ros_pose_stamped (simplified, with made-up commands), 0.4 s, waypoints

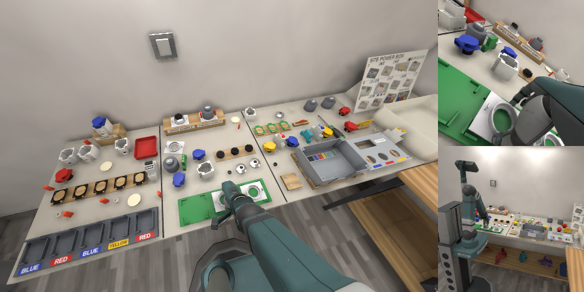R 21 397 34, -11 1 -99, 11 99 0, 36, tips 15 11 124, 15 81 125, 6 45 62. Base. Head 76 55. Camera -43 244 633, 14 56 -82, 97 -24 0
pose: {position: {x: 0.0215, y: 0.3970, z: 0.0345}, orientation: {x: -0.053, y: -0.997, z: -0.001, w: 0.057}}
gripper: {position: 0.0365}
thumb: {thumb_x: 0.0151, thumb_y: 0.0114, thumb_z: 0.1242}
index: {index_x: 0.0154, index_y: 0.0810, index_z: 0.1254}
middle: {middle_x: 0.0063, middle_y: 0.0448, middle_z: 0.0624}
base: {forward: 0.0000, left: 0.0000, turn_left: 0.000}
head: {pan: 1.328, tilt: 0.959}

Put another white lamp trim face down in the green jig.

pose: {position: {x: 0.0220, y: 0.3976, z: 0.0282}, orientation: {x: -0.053, y: -0.997, z: -0.002, w: 0.057}}
gripper: {position: 0.0401}
thumb: {thumb_x: 0.0153, thumb_y: 0.0080, thumb_z: 0.1244}
index: {index_x: 0.0160, index_y: 0.0845, index_z: 0.1257}
middle: {middle_x: 0.0063, middle_y: 0.0448, middle_z: 0.0623}
